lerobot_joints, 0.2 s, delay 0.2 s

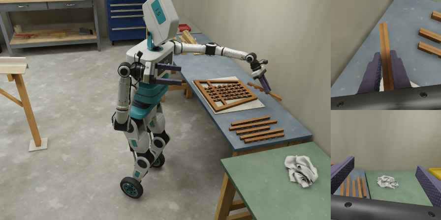R joints 34 56 46 128 -87 89 10, 392 -355 492, 90 43 -7, 43 -90 -1, 128. L joints 84 40 -77 47 -97 52 -3, 769 378 137, 65 -11 -75, -17 -99 0, 19. Torso joints 385. Base. Camera 845 -1442 1130, -35 73 -58, 89 45 4
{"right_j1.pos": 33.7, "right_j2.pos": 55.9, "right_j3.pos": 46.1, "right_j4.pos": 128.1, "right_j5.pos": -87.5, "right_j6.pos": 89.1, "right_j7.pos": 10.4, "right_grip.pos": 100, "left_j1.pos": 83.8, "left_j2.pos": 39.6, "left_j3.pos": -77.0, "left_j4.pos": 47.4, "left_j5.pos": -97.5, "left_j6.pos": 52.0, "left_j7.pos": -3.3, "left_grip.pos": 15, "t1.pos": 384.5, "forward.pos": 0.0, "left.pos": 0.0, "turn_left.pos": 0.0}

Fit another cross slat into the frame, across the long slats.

{"right_j1.pos": 33.7, "right_j2.pos": 55.9, "right_j3.pos": 46.1, "right_j4.pos": 128.1, "right_j5.pos": -87.5, "right_j6.pos": 89.1, "right_j7.pos": 10.4, "right_grip.pos": 100, "left_j1.pos": 76.0, "left_j2.pos": 55.1, "left_j3.pos": -69.0, "left_j4.pos": 57.8, "left_j5.pos": -81.5, "left_j6.pos": 56.0, "left_j7.pos": -31.0, "left_grip.pos": 0, "t1.pos": 384.5, "forward.pos": 0.0, "left.pos": 0.0, "turn_left.pos": 0.0}
